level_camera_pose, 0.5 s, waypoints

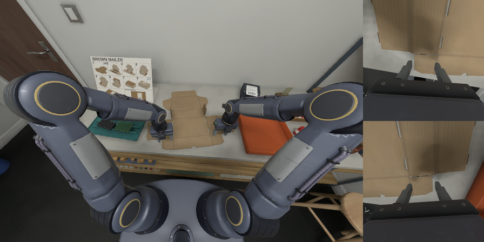R 225 608 374, -7 100 0, 99 7 11, 60. L -92 607 337, 7 100 1, 99 -7 11, 60. Base. Camera 649, 0 79 61, 100 0 0
R556652343493600500599507511060 L477652334507600501599493511060 B500500500

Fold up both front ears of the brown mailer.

R557655342492600499599508511060 L477655333508600501599492511060 B500501500
